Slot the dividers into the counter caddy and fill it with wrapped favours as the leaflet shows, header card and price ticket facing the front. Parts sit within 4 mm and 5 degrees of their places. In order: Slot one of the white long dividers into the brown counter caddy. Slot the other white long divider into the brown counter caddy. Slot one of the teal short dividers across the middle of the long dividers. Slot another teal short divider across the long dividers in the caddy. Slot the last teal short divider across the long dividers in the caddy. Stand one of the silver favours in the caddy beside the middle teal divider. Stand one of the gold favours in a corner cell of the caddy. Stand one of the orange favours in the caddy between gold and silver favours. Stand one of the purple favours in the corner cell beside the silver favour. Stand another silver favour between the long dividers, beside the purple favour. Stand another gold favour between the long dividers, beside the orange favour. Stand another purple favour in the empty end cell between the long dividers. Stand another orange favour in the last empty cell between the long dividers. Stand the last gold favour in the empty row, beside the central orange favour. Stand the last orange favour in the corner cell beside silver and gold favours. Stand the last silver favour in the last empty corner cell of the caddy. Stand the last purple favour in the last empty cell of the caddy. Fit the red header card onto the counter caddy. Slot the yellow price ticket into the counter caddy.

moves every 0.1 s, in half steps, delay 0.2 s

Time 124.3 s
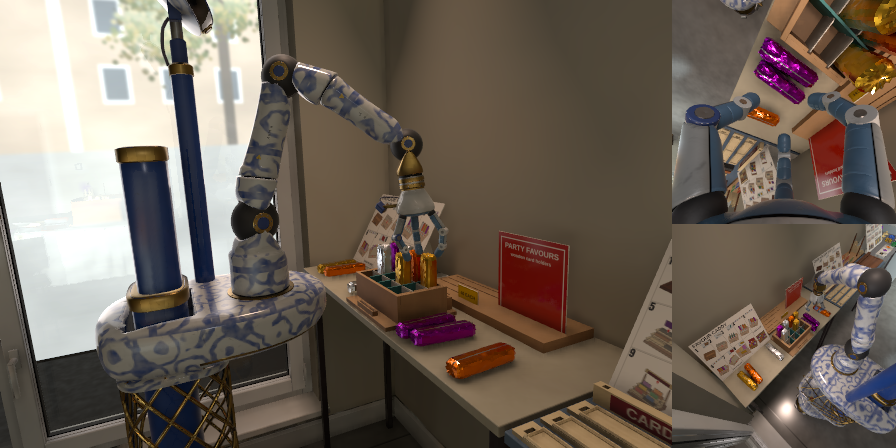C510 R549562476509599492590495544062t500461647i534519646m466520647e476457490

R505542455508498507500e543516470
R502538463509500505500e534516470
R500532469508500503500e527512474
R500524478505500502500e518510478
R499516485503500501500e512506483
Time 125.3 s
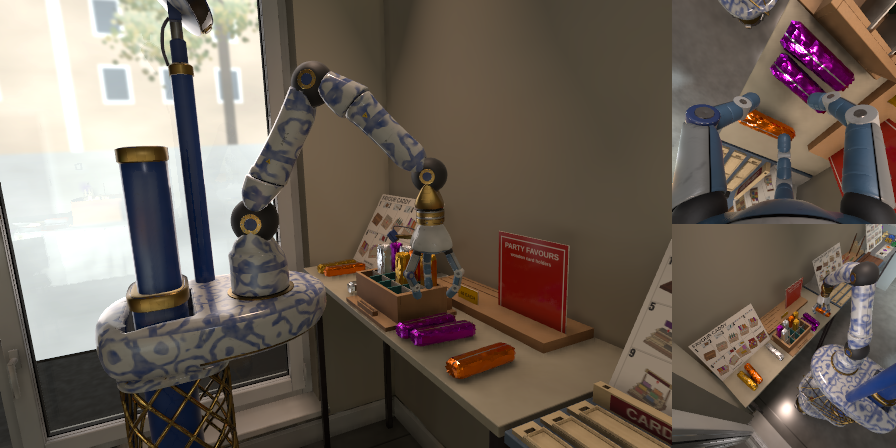C510 R550577462502600501589498545062t500461647i534519646m466520647e489462481

R467554500501500502500
R462576500
R470576501
R480558501
R489530501
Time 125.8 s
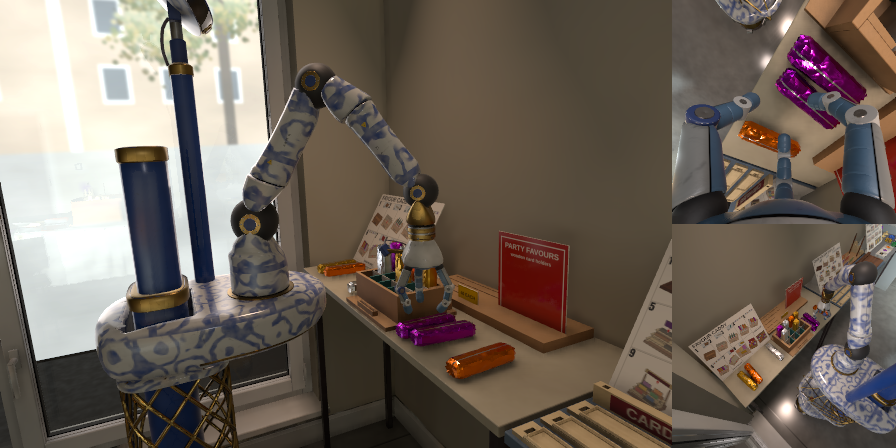C510 R543590462501600501589499545062t500461647i534519646m466520647e494465479

R496510500
hold
hold
hold
R501518502
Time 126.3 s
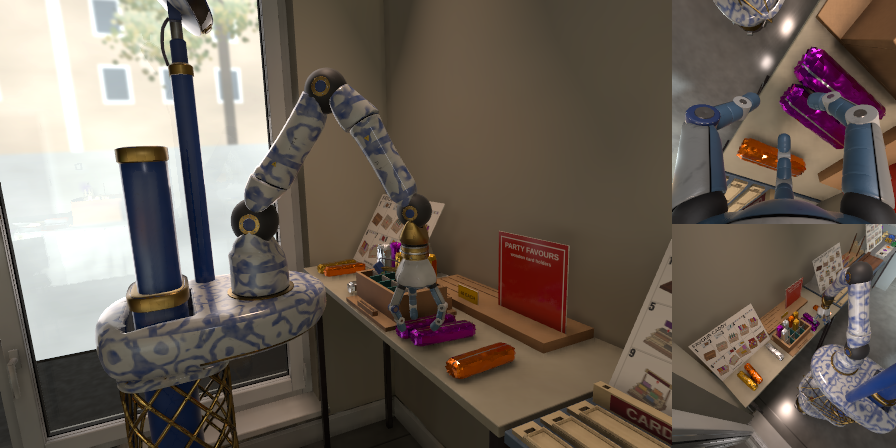C510 R541596462501600501589499545062t500461647i534519646m466520647e496467479

R500536500500498500500
R502540495
R504532489
R504526485
R504522485
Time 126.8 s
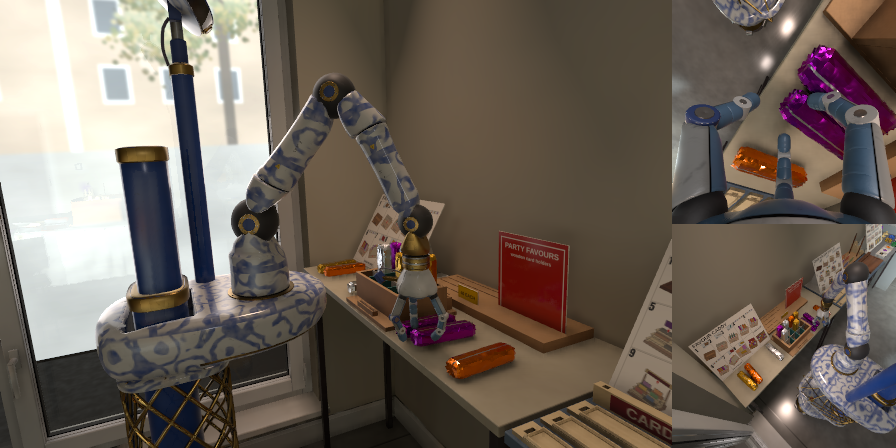C510 R542603461501600501589499546062t500461647i533519646m466520647e502471477

R504512489
hold
R500500500
hold
Ri497498501m504497500
Rm503498501
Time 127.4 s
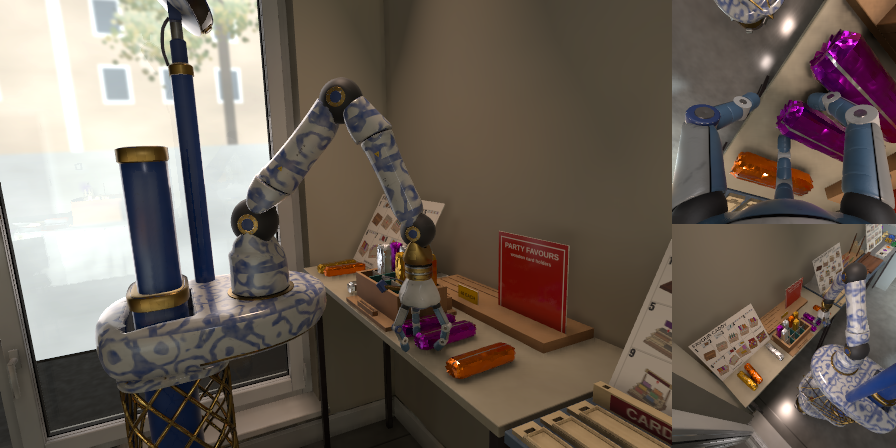C510 R542606459501600501589499546062t500461647i533519646m466520647e504473475

Rm503498501
Ri496498501m504498501
Ri496498500m504498500
Ri495497500m505497500
Ri494497499m506497499
hold
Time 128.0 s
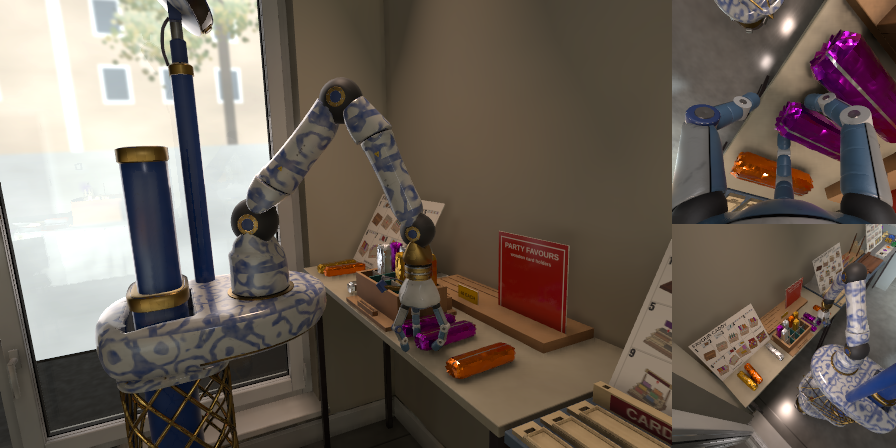C510 R542606459501600501589499546056t500461647i530517648m470517648e504473475

Ri495499499
Rm505499499
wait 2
R500478500
R500452500
R500420500
